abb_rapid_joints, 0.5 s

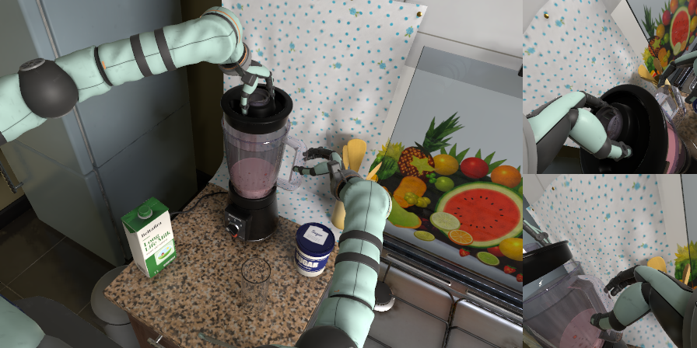R joints 47 37 -21 63 116 -55 34, 636 -168 304, -1 93 -37, 100 1 0, 43, tips 13 11 104, 18 67 105, 3 68 105. L joints 97 13 -58 41 87 -86 62, 635 -42 409, 0 0 -100, -98 20 0, 66, tips 13 -5 105, 18 -83 106, 3 -83 105. Torso joints 424. Camera 23 -381 870, 64 33 -69, 50 -86 5
T_ROB_R: MoveAbsJ [46.9,36.8,-21.5,63.1,115.6,-54.6,34.0], vmax, fine, tool0;
T_ROB_R: g_MoveTo 43.3;
T_ROB_R: Set_thumb [12.9,11.5,104.4];
T_ROB_R: Set_index [17.6,67.0,105.0];
T_ROB_R: Set_middle [3.0,67.7,105.3];
T_ROB_L: MoveAbsJ [97.4,13.4,-58.4,41.2,86.9,-86.4,61.6], vmax, fine, tool0;
T_ROB_L: g_MoveTo 66.2;
T_ROB_L: Set_thumb [12.9,-4.6,104.5];
T_ROB_L: Set_index [17.9,-83.4,106.0];
T_ROB_L: Set_middle [2.9,-83.4,105.1];
Set_torso [424.2];

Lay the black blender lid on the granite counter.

T_ROB_R: MoveAbsJ [46.6,37.2,-21.4,63.7,115.7,-54.7,34.3], vmax, fine, tool0;
T_ROB_R: g_MoveTo 46.2;
T_ROB_R: Set_thumb [12.9,9.4,104.4];
T_ROB_R: Set_index [17.6,70.0,105.0];
T_ROB_R: Set_middle [3.0,69.8,105.3];
T_ROB_L: MoveAbsJ [94.0,23.6,-59.0,71.0,90.6,-97.3,80.6], vmax, fine, tool0;
T_ROB_L: g_MoveTo 51.2;
T_ROB_L: Set_thumb [13.3,-28.5,101.5];
T_ROB_L: Set_index [17.0,-72.1,107.8];
T_ROB_L: Set_middle [3.4,-71.6,105.0];
